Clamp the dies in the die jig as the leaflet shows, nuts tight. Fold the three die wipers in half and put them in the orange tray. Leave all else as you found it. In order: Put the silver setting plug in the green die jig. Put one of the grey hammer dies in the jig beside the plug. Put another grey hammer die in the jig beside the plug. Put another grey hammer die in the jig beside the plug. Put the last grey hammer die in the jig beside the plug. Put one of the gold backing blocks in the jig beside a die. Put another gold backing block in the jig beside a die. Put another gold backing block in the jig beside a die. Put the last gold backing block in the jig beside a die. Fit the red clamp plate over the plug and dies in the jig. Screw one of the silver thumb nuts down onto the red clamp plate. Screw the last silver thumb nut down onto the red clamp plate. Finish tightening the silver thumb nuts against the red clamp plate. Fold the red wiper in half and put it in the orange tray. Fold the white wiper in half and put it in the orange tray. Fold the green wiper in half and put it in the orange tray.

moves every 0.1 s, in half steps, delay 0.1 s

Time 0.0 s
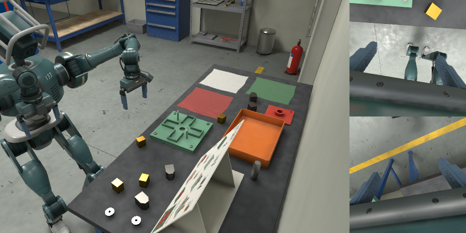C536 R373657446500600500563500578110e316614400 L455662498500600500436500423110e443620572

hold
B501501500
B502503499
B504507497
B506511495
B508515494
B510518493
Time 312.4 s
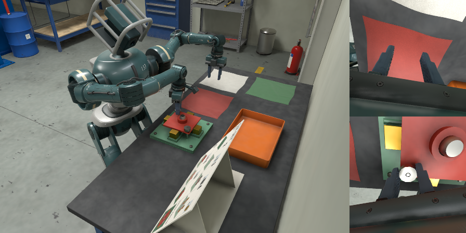C536 R503688517499600500478500402031e460625457 L558681591496600492587499450050e506640646

hold
R502500501500508500500
R500500500500514500500
R500500500500516500500
R500500500500514500500
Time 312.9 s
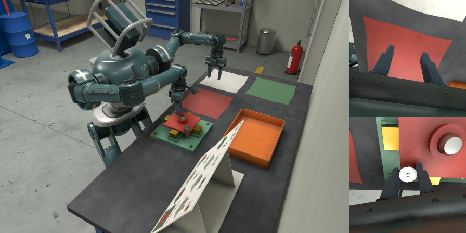C536 R503688517499600500472500404031e460625457 L558681591496600492587499450050e506640646

R500500500500514500500
R500500500500514500500
R500500500500514500500
R500500500500514500500
R500500500498514499500
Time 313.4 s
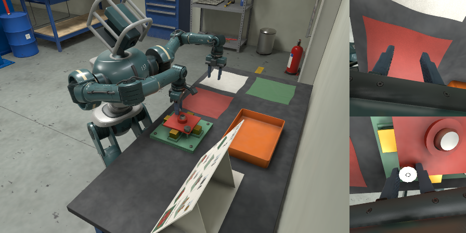C536 R504688517499600500463500407031e460625457 L558681591496600492587499450050e506640646

R500500500498514499500
R500500500500514500500
R500500500500512500500
R502500501500512500500
R500500500500512500500
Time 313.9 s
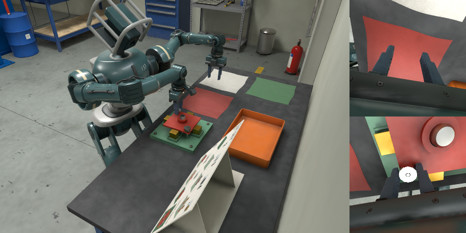C536 R504688517499600500454499411031e460624458 L558681591496600492587499450050e506640646

R500500500500512500500
R500500500500512500500
R500500500500514500500
R500500500500512500500
hold
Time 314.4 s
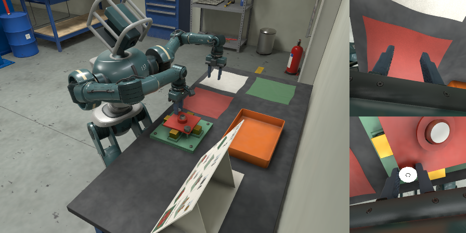C536 R504688517499600500444499417031e460623458 L558681591496600492587499450050e506640646

hold
R502500501500502500518
hold
hold
hold
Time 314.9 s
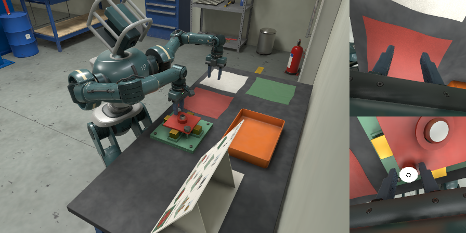C536 R504688517499600500442499418046e460623458 L558681591496600492587499450050e506640646

hold
hold
R500480500501494498500
R500460497501488498500
R502450491500482500500
R504454481500474500500
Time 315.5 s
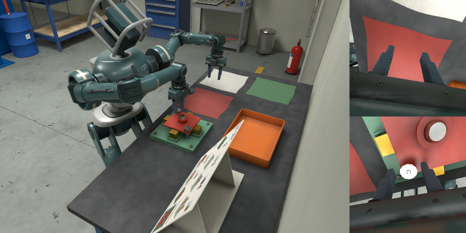C536 R504682517500600500447500415048e458621457 L558681591496600492587499450050e506640646

R510466467500468500500
R513480452500468500500
R514492448500468500500
R514498448500468500500
R513500450498468499500
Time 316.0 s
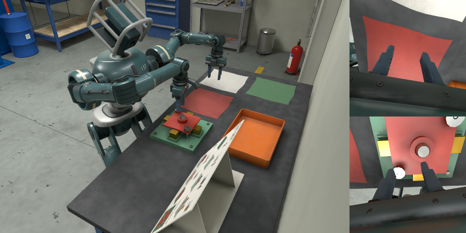C536 R506676506500600501473501404048e454622451 L558681591496600492587499450050e506640646

R513500450497468500500
R514500448499466502500
R515500446500466500500
R513502447500468500500
R513502450500468500500
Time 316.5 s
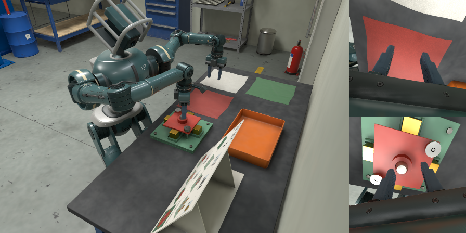C536 R510676493500600500503500400048e451625446 L558681591496600492587499450050e506640646

R513508450500468500500
R512516451498468499500
R508536466497476500500
R506550482500484500500
R502548494500490500500
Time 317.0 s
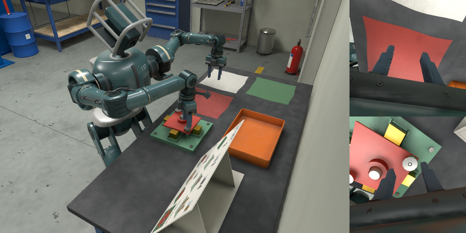C536 R513681482500600500529500404048e449630442 L558681591496600492587499450050e506640646

R500536497
R499520502
hold
hold
hold
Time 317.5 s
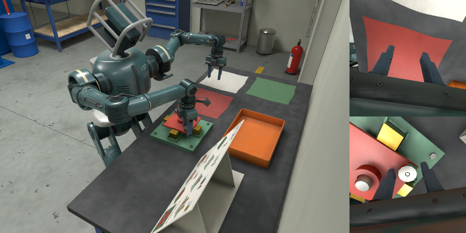C536 R513688481500600500531500405048e449633442 L558681591496600492587499450050e506640646

R500500500500488500460
R500500500500478500460
R500500500500482500460
R500500500500492500462
R500500500
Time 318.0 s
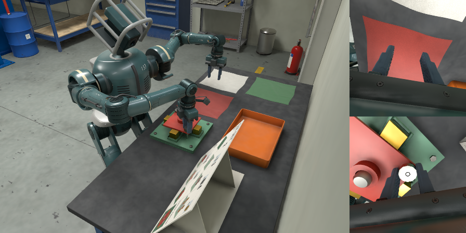C536 R513688481500600500542500409030e449633442 L558681591496600492587499450050e506640646

hold
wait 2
R500500500500510500500
R500500500500520500500
R500500500500524500500
R502500501500524500500
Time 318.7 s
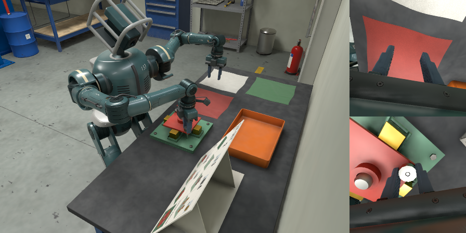C536 R513688481500600500532500405029e449633442 L558681591496600492587499450050e506640646

R502500501500524500500
R502500501500524500500
R502500501500524500500
R502500501500526500500
R502500501500526500500
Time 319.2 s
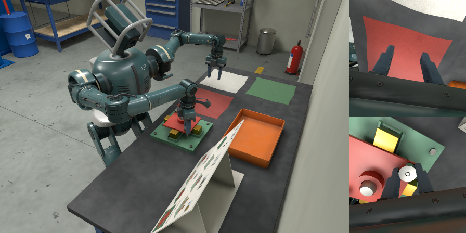C536 R513688481500600500510500401029e449632442 L558681591496600492587499450050e506640646

R502500501500524500500
R502500501501524498500
R502500501501524498500
R502500501500526500500
R502500501500526500500
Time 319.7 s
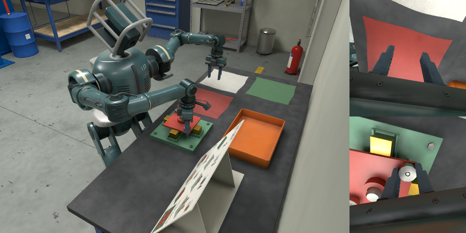C536 R513688481500600500491500400029e449632442 L558681591496600492587499450050e506640646

R502500501501524498500
R502500501501524498500
R502500501500524500500
R502500501501524498500
R502500501501526498500
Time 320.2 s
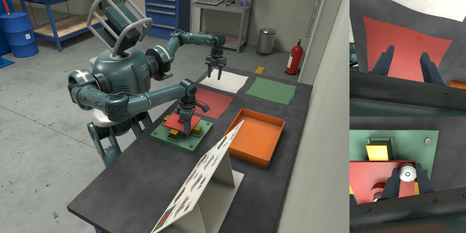C536 R513688481500600500468500405029e449631442 L558681591496600492587499450050e506640646

R502500501501526498500
R503500500501524498500
R503500500501524498500
R503500500501526498500
R503500500501526498500
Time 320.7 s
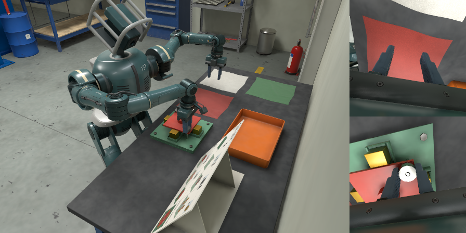C536 R513688481500600500450500413029e449631442 L558681591496600492587499450050e506640646

R503500500501524498500
R503500500501524498500
R503500500501526498500
R503500500501526498500
R503500500501526498500
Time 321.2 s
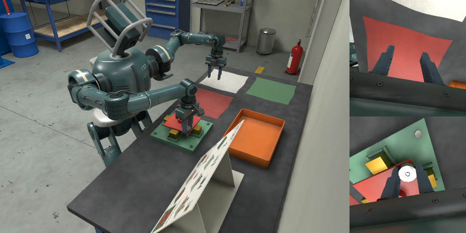C536 R513688481500600500431500428029e449630443 L558681591496600492587499450050e506640646

R503500500501526498500
R503500500501524498500
R503500500501524498500
R503500500501526498500
R503500500501526498500
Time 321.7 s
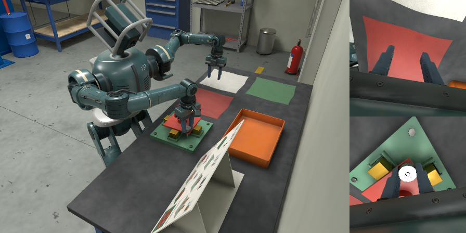C536 R513688481499600500417499444029e449629443 L558681591496600492587499450050e506640646

R503500500501520498500
R503500500501514498500
R503500500501510498500
R503500500501510498500
R503500500501510498500
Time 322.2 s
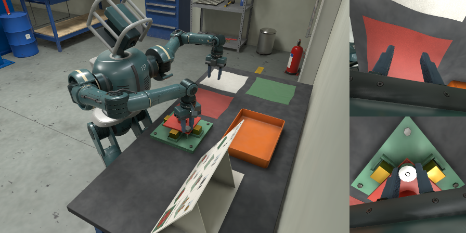C536 R513688481499600500411499454029e449629443 L558681591496600492587499450050e506640646

R503500500501510498500
R503500500501510498500
R503500500501510498500
R503500500501510498500
R503500500501510498500
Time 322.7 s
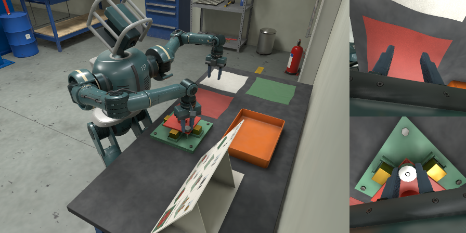C536 R513688481499600500408499460029e449628443 L558681591496600492587499450050e506640646

R503500500501510498500
R503500500501510498500
R503500500500510497500
R503500500500510497500
R503500500501510498500
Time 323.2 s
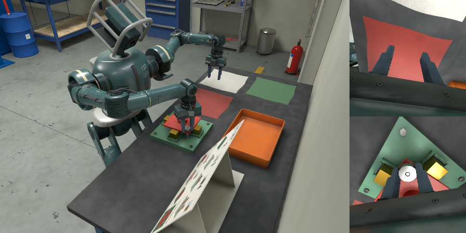C536 R513688481500600500405500468029e449628443 L558681591496600492587499450050e506640646

R503498500501510498500
R503498500501510498500
R503498500501510498500
R503498500501510498500
R503498500501510498500
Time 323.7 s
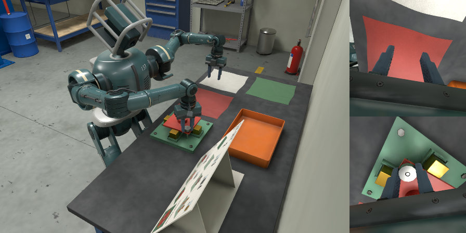C536 R513688481500600500403500474029e449628443 L558681591496600492587499450050e506640646

R503498500501510498500
R503498500501510498500
R503498500500510497500
R503498500500510497500
R503498500501512498500
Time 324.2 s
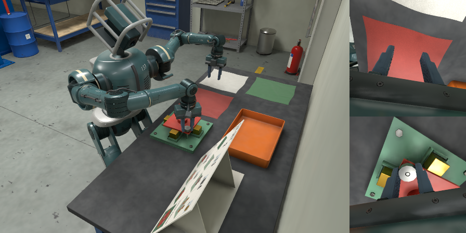C536 R513688481500600500402500480029e449628443 L558681591496600492587499450050e506640646

R503498500501512498500
R503498500501510498500
R503498500501510498500
R504498498500510497500
R504498498500510497500
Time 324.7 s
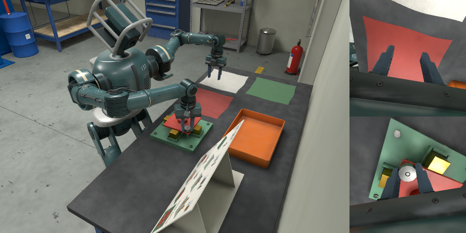C536 R513688481500600500401500488029e449628443 L558681591496600492587499450050e506640646

R504498498501512498500
R504498498501512498500
R504498498500512497500
R504498498500512497500
R504498498500510497500
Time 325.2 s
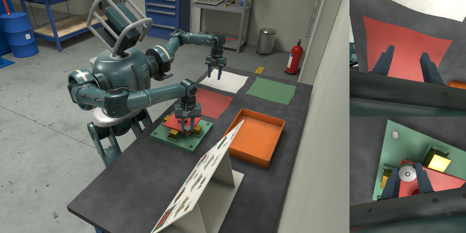C536 R513688481500600500400500495029e449627443 L558681591496600492587499450050e506640646

R504498498500510497500
R504498498500510497500
R504498498500512497500
R504498498501512498500
R504498498501512498500
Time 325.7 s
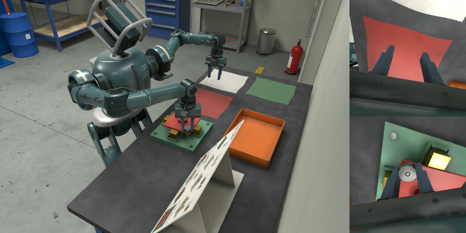C536 R513688481500600500400500503029e449627443 L558681591496600492587499450050e506640646

R504498498500512497500
R504498498498510499500
R504498498498508499500
hold
hold
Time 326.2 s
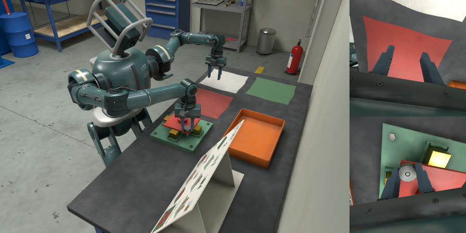C536 R513688481500600500400500508029e449627443 L558681591496600492587499450050e506640646

R504498498501508498500
R504498498501514498500
R504498498500516497500
R504498498500516497500
R504498498500518497500
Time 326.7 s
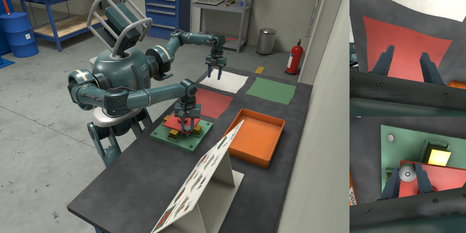C536 R513688481500600500401500516029e449626443 L558681591496600492587499450050e506640646

R504498498500518497500
R504498498500516497500
R504498498500516497500
R504498498500518497500e499492502
R504498498500518497500
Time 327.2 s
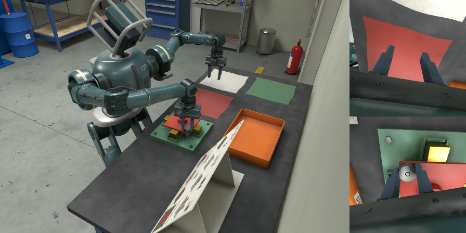C536 R513688481500600500403500526029e449626444 L558681591496600492587499450050e506640646

R504498498500518497500
R504498498500518497500
R504498498500518497500
R504498498500518497500
R504498498501518498500
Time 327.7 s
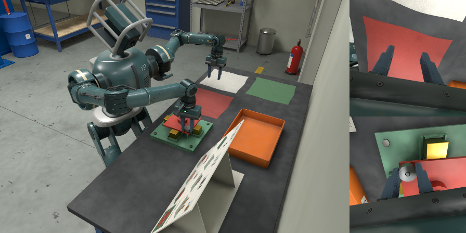C536 R513688481500600500408500539029e449625444 L558681591496600492587499450050e506640646

R504498498501516498500
R504498498498512499500
hold
hold
R504498498501510498500
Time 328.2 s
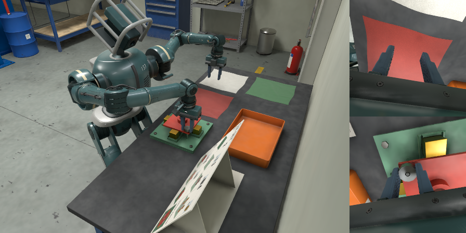C536 R513688481499600500410499544029e449625444 L558681591496600492587499450050e506640646

R504498498501514498500
R504498498500516497500
R504498498500516497500
R504498498500518497500
R504498498500518497500
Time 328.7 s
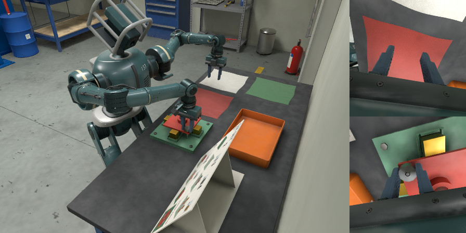C536 R513688481500600500415500553029e449624444 L558681591496600492587499450050e506640646

R504498498500518497500
R504498498500516497500
hold
R504498498498508499500
hold
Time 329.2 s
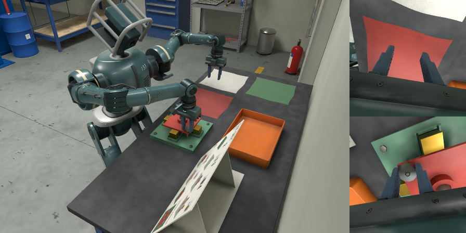C536 R513688481500600500419500558029e449624444 L558681591496600492587499450050e506640646

hold
R500500500500500500500
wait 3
R500500500500500500519
hold
hold
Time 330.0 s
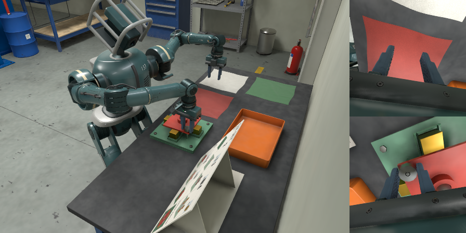C536 R513688481499600500419499559037e449624444 L558681591496600492587499450050e506640646

hold
hold
hold
R501478498500498497500
R504456498500492497500
R503450500498480499500
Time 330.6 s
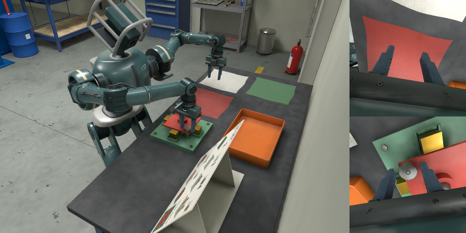C536 R513684481501600500418501557048e448622444 L558681591496600492587499450050e506640646

R500462500500468500500
R499474504500464500500
R497484508500464500500
R498490513500464500500
R498492513499464502500
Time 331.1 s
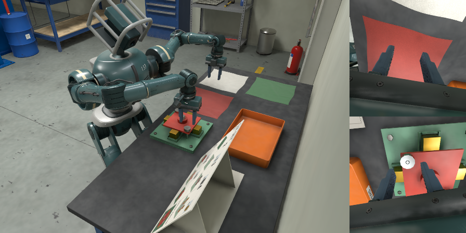C536 R513677482501600500405501532048e448620445 L558681591496600492587499450050e506640646

R496494515499464502500
R497496518500464500500
R496498519500464500500
R497498518500464500500
R497498518500464500500
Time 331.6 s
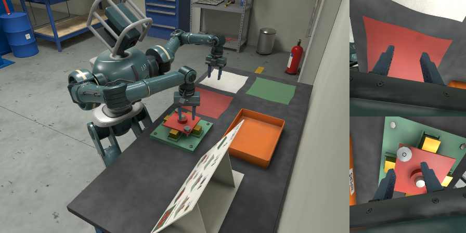C536 R512676487501600500400501496048e449621446 L558681591496600492587499450050e506640646

R495500516500464500500
R495500516499464502500
R495500516499466502500
R498500516500466500500
R497500518500464500500
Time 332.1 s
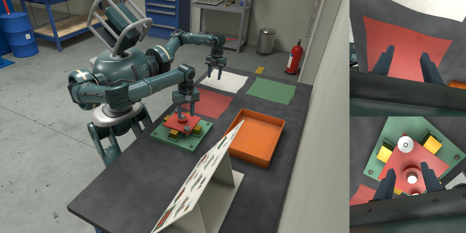C536 R511676491501600500407501464048e450622447 L558681591496600492587499450050e506640646

R497500518500464500500
R497500518500464500500
R495500516500464500500
R495500516498464499500
R497500518498464499500
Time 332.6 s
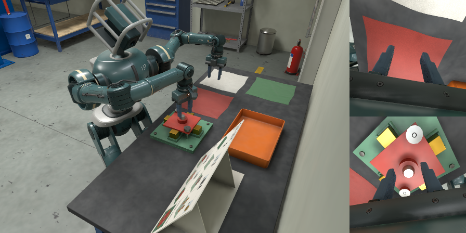C536 R510676496501600500424501435048e452623448 L558681591496600492587499450050e506640646

R496500519500464500500
R496502519500464500500
R497502518499468502500
R497500510499480502500
R499498504500492500500
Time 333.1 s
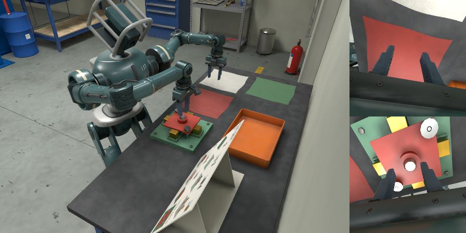C536 R509676500501600499445500417048e454624450 L558681591496600492587499450050e506640646

R500500500
hold
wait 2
R498500503500494500500
R497500508500486500500
R495500514502476501500
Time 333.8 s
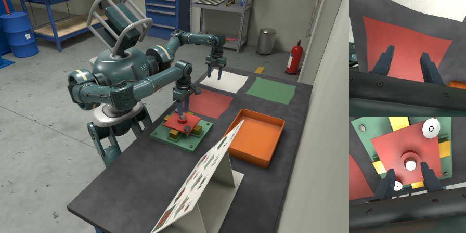C536 R509676500501600500447500415048e454624450 L558681591496600492587499450050e506640646

R494500518502468501500
R494500518500466500500
R494500518499466502500
R494500518499466502500
R494500518500466500500
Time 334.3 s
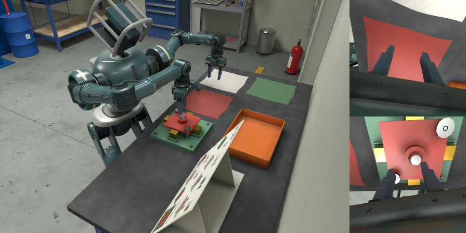C536 R507676505500600500475500403048e456625451 L558681591496600492587499450050e506640646

R494500518500466500500
R492500517500466500500
R494500518500466500500
R495500516500466500500
R495500516500466500500
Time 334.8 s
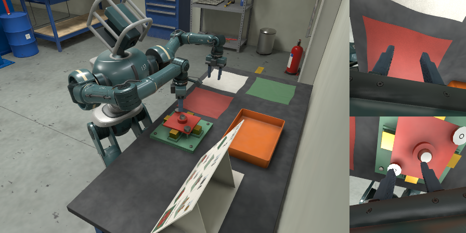C536 R506676509500600500503500400048e457626453 L558681591496600492587499450050e506640646

R494502518500466500500
R493502520500466500500
R493504520500466500500
R493508520500466500500
R494510518499466502500
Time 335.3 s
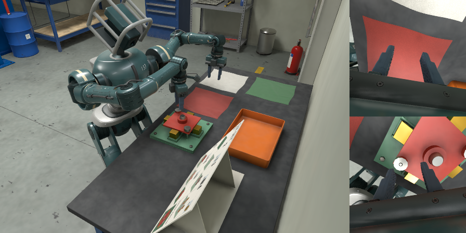C536 R504676514500600500536500407048e459628455 L558681591496600492587499450050e506640646

R495512516499466502500
R497518510500468500500
R498530506500470500500
R499540502500474500500
R500542500500480500500
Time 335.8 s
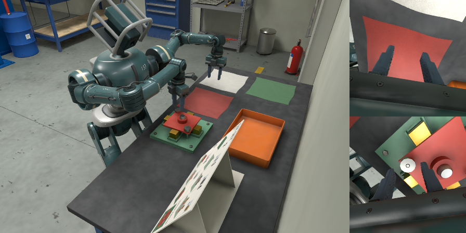C536 R503681517500600500560500420048e461630456 L558681591496600492587499450050e506640646

R500536500500486500500
R500520500
hold
hold
hold
